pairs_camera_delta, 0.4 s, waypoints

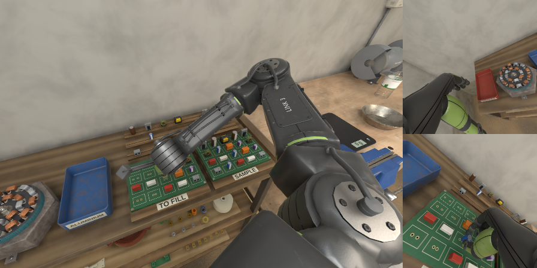R -125 130 590, 0 73 69, -39 -63 67, 3, tips 15 33 124, 16 58 125, 6 45 63, -10 43 56, -22 42 51. L -569 157 149, 0 73 69, 66 51 -54, 96, tips 15 12 123, 21 -106 124, 4 -106 125, -13 -107 122, -28 -104 102. Base. Head -42 43. Camera 546, 0 -73 -69

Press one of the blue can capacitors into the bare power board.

R: position x=-1 y=+2 z=+2 rotation rx=+0.4 ry=+0.0 rz=+0.0 grip=-3 thumb thumb_x=+3 thumb_y=+14 thumb_z=-4 index index_x=+2 index_y=-14 index_z=-5 middle middle_x=+0 middle_y=-1 middle_z=+1 ring ring_x=+0 ring_y=+0 ring_z=+0 little little_x=+1 little_y=-1 little_z=+1 | L: position x=+1 y=-1 z=+0 rotation rx=+0.0 ry=-0.1 rz=+0.1 | base forward=-1 left=+0 turn_left=+0.0
